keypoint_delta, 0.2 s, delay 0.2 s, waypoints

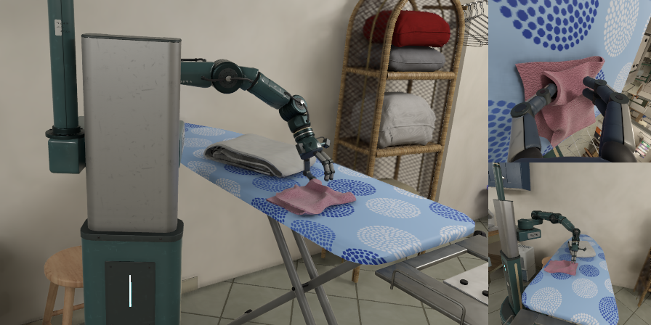R 250 444 1358, 39 81 -44, 53 -59 -61, 36, tips 0 -26 122, 10 25 123, -10 25 123. Camera 1385, 2 29 96, 100 -6 0

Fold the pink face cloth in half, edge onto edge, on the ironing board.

R503501497506493492490511510t500508500i500492500m500492500
